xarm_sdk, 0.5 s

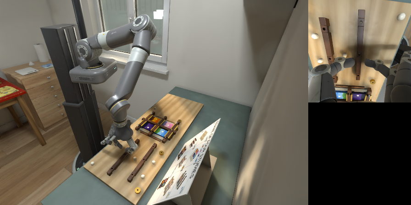R 368 -358 77, 0 0 -100, -95 32 0, 25, tips 0 -25 158, 30 122 159, 0 23 160, -30 125 157. Base. Camera 622 -885 729, -15 83 -54, 98 19 1
arm.set_servo_cartesian([367.8, -357.9, 76.8, 180.0, 0.2, -109.0])
arm.set_gripper_position(140)
arm.move_thumb(0.0, -25.2, 157.8)
arm.move_index(30.3, 122.3, 159.1)
arm.move_middle(0.0, 23.2, 160.3)
arm.move_ring(-30.3, 124.5, 156.9)
base.move(0.0, 0.0, 0.0)

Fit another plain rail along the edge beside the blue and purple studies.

arm.set_servo_cartesian([367.3, -358.8, 74.4, 180.0, -0.2, -109.1])
arm.set_gripper_position(138)
arm.move_thumb(0.0, -25.0, 157.9)
arm.move_index(30.3, 125.6, 156.0)
arm.move_middle(0.0, 23.3, 160.3)
arm.move_ring(-30.3, 124.4, 157.0)
